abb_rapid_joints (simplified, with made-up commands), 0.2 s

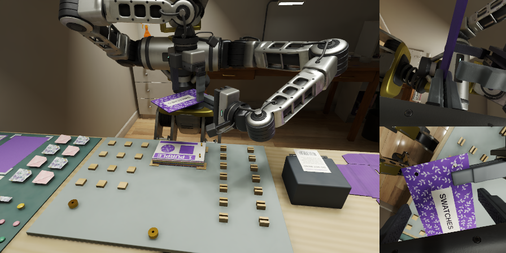R joints 121 4 -90 100 122 -87 -43, 297 65 219, 0 0 -100, 67 74 0, 110. L joints 102 52 -121 102 5 86 -23, 296 112 197, -68 -73 0, 0 0 100, 2. Torso joints 328. Base. Camera 896 184 445, -85 -16 -49, -17 98 -2
T_ROB_R: MoveAbsJ [121.5,4.0,-90.3,99.6,121.5,-86.8,-42.9], v10, fine, tool0;
T_ROB_R: g_MoveTo 110.0;
T_ROB_L: MoveAbsJ [102.0,52.1,-121.5,102.3,4.7,85.9,-22.9], v10, fine, tool0;
T_ROB_L: g_MoveTo 2.4;
Set_torso [327.6];
Set_base [0.0,0.0,0.0];

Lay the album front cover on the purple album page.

T_ROB_R: MoveAbsJ [121.5,3.9,-90.3,99.6,121.5,-86.9,-42.7], v10, fine, tool0;
T_ROB_L: MoveAbsJ [102.0,52.1,-121.4,102.2,4.7,85.9,-23.0], v10, fine, tool0;
T_ROB_L: g_MoveTo 0.3;
